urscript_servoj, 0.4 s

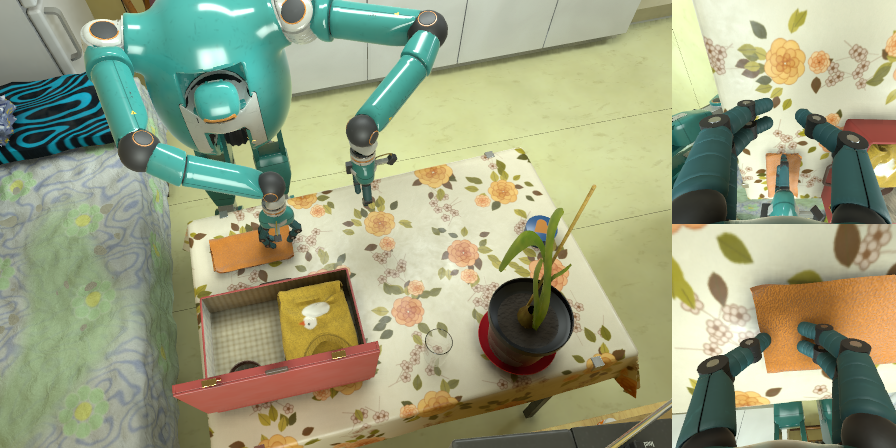R joints 93 10 -99 74 -90 65 -6, 398 91 25, 1 -3 -100, 0 -100 3, 29, tips 0 -23 146, 12 23 147, -12 22 147. L joints 68 84 -69 118 87 -76 -130, 386 325 146, 2 0 -100, 100 0 2, 24, tips 0 21 146, 12 -20 147, -12 -20 147. Torso joints 486. Base. Camera 1206 162 1290, -55 6 -84, 18 98 -5
servoj([1.6233, 0.1694, -1.7273, 1.2965, -1.5746, 1.1416, -0.1024]) # right
rq_move(197) # right
set_thumb([0.000, -0.023, 0.146]) # right
set_index([0.012, 0.023, 0.147]) # right
set_middle([-0.012, 0.022, 0.147]) # right
servoj([1.1791, 1.4616, -1.2010, 2.0524, 1.5248, -1.3322, -2.2676]) # left
rq_move(206) # left
set_thumb([0.000, 0.021, 0.146]) # left
set_index([0.012, -0.020, 0.147]) # left
set_middle([-0.012, -0.020, 0.147]) # left
set_torso([0.486])
set_base([0.000, 0.000, 0.0000])

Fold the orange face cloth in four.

servoj([1.6170, 0.1648, -1.7313, 1.2879, -1.5782, 1.1368, -0.1055]) # right
rq_move(196) # right
set_index([0.012, 0.022, 0.146]) # right
set_index([0.012, -0.019, 0.147]) # left
